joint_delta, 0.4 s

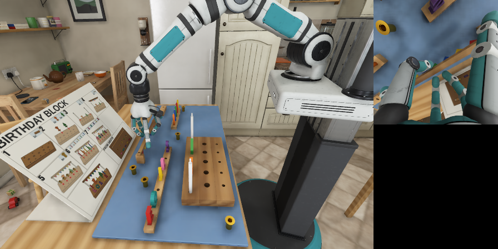R joints -24 55 74 0 51 12, 655 264 64, -1 0 -100, 98 21 -1, 29, tips 0 -23 147, 111 -36 131, 13 18 147, -14 18 147, -113 -37 129. Torso joints 766. Base. Camera 311 825 473, 25 -83 -51, -96 -27 -2

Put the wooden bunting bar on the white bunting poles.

R500502502500493501495t500503500i502499498m498497500r502497500l500500500 B500500500
